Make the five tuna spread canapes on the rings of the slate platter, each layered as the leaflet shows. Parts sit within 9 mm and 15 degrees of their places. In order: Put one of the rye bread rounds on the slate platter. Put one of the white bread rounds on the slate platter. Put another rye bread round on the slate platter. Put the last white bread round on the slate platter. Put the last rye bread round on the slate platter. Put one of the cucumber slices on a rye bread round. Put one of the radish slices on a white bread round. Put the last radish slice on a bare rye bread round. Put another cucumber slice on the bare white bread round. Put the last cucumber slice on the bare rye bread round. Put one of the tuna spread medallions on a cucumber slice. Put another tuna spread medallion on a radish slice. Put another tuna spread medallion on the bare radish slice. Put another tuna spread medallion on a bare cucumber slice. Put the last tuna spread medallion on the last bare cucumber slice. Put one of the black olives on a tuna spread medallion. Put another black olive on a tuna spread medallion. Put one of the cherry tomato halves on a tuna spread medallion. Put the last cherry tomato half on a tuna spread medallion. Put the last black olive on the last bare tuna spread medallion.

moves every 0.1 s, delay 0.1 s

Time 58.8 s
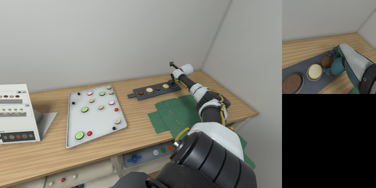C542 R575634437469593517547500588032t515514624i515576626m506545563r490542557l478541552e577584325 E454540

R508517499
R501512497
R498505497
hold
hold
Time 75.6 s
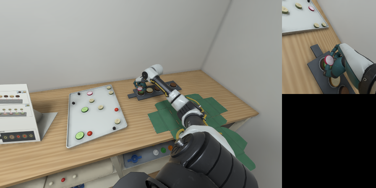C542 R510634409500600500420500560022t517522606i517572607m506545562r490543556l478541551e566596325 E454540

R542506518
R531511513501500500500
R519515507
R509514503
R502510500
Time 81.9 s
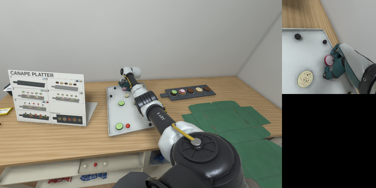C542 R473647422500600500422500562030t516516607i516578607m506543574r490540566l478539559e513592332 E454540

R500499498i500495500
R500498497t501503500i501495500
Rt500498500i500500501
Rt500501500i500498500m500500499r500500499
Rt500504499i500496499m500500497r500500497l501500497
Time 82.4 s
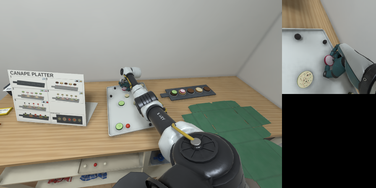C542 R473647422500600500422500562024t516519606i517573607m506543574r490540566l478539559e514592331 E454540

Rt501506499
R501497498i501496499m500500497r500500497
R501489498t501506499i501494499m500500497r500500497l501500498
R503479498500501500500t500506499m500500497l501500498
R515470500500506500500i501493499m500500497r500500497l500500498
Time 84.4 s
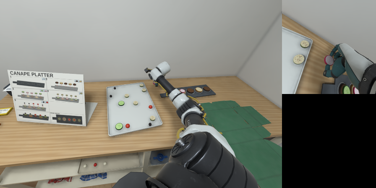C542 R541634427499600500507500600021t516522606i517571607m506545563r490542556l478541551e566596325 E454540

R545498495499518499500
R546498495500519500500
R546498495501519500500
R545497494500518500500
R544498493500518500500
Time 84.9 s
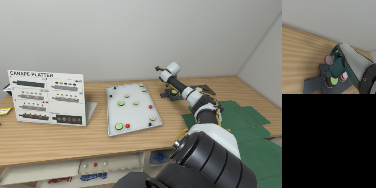C542 R565634425499600500539500592021t516522606i517571607m506545563r490542556l478541551e578586323 E454540

R545498492500519499500
R545498491500519499500
R545497491500519500500
R545497490500518500500
R545498489500518500500
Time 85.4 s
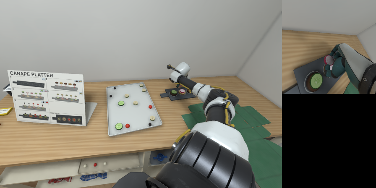C542 R588634423499600500568500573021t516522606i517571607m506545563r490542556l478541551e584576322 E454540

R544501488500518499500
R540506488500517499500
R531512489499513500500
R519516492499509500500
R507515494500504499500
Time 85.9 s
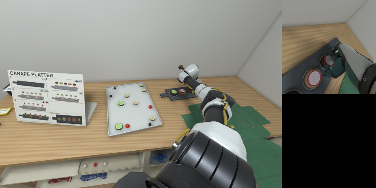C542 R607639419499600500585501553021t516522606i517571607m506545563r490542556l478541551e579583324 E454540

R500511496
hold
hold
hold
hold
R499498496
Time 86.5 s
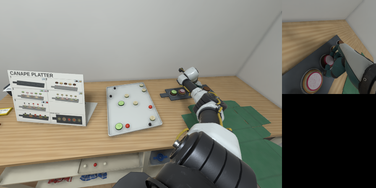C542 R608642419500600500585500552021t516522606i517571607m506545563r490542556l478541551e577586324 E454540

R499497495
hold
hold
hold
R498498496t500505499i501495498r500501500
R498499496t500502500i500498500
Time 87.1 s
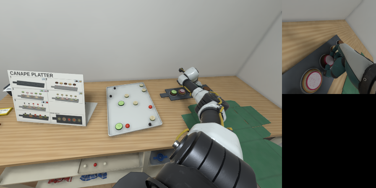C542 R608642419500600500585500552021t516522606i517571607m506545563r490542556l478541551e579585323 E454540

Rt500499500i500501500r500499500
R499496497t500497500i500503500r500499500
R498489497t499495500i500505500
R494480498500498500500t499494501i499506500m500499505r500499502l500499503
R479476501498494499500m500498507r500499506
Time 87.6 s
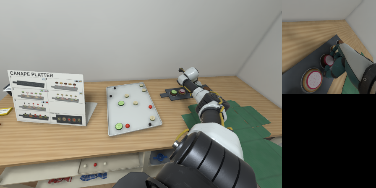C542 R607640419500600500585500552027t516518607i517576608m506545563r490542556l478541551e581582322 E454540

R462477503497489499500t500498500i499502500m500499507l501498506
R449483502496485499500m500500506
R446488499496483498500m500501504r500500502
R445492495496483498500r500500502l500500502
R445493491496483498500m500500502r500500502l500500502
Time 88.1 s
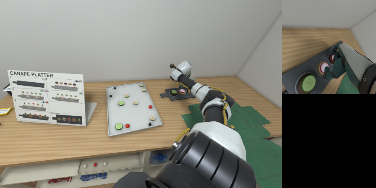C542 R588632420503600495573501568031t516515607i516579608m506543573r490541562l479539557e581581323 E454540

R445495488496482498500m500500501r500500502
R446498485497482498500r500500502l500500502
R447500483498482499500
R448501480498482500500
R449500478498482500500
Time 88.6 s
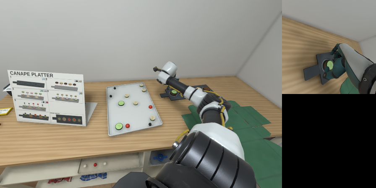C542 R557631413510599492544503590031t516515607i516579608m506543574r490541566l478539560e580586322 E454540

R449499476499482500500
R451498474499482501500
R452499470499481501500
R455499469500481500500
R456499467500481500500
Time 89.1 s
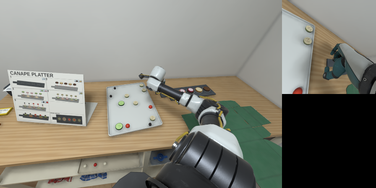C542 R534632401513599494516504599031t516515607i516579608m506544574r490541566l478539560e580591319 E454540

R457499466499482501500
R459499465500482501500
R462499464500481501500
R463499464500481502500
R465498463500481502500
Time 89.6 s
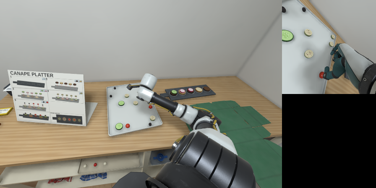C542 R513632383513599499482504598031t516515607i516579608m506544574r490541566l478539560e576603314 E454540

R467498463500481502500
R469498463500481503500
R471499463500481504500
R473499464499482503500
R474500464499481503500
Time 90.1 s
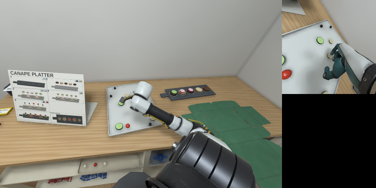C542 R497631364508600503450501586031t516515607i516579608m506544574r490541566l478539560e570615306 E454540

R476502466499481503500
R478504467498481503500
R479502468498482502500
R479501468498482502500
R480503470498482502500
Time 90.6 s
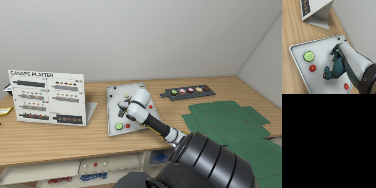C542 R484633345502600503421500562031t516515607i516579608m506544574r490541566l478539560e560627293 E454540

R482506473498483501500
R486510480498487501500
R490512487499492501500
R495508493
hold
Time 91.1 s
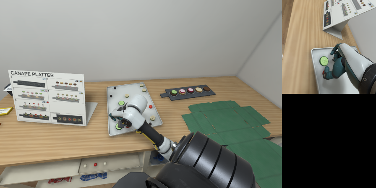C542 R478638334500600500409500542031t516515607i516579608m506544574r490541566l478539560e553633284 E454540

R499499499500500500500
hold
R499500499
R497506502500498500500
R496513504500497500500
R497517503500497500500
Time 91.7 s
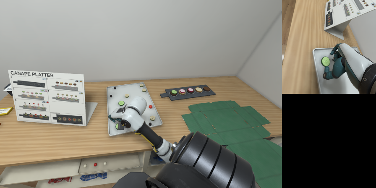C542 R477640335500600500408500540031t516515607i516579608m506544574r490541566l478539560e553633284 E454540

R498517500
R499514499
R499509499
R499504499
hold
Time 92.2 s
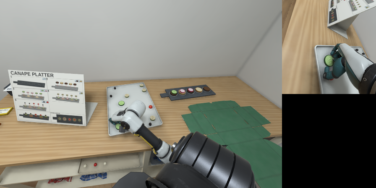C542 R476647335500600500408500538031t516515607i516579608m506544574r490541566l478539560e553634281 E454540

hold
Rt501505499i501495500
R499500500
Ri501495500
Rt500501500i499500500
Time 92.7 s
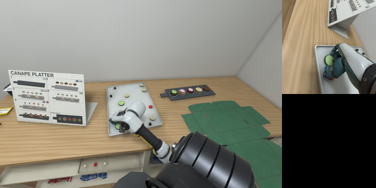C542 R476647336500600500408499538025t516519606i517575607m506544574r490541566l478539560e553634281 E454540

Rt500501500i500498500m500500499l501500499
Rt500504500i500496499m500500497r500500497l501500498
Rt500505499i501494499l501500497
R499498499m500500497r500500497
R499490499t501506499i501494499m500500497r500500497l501500497
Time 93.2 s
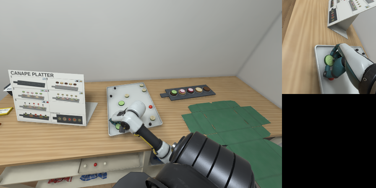C542 R477648335500600500408500539024t516520606i517574607m506544571r490540563l479539557e553634281 E454540

R500480502500501500500m500500497r500500497
R504471515500506500500m500500497l501500498
R509469528500512500500m500500497r500500497l500500498
R513475538500516500500t501507498i501493498m500500497l500500498
R516484541500518500500
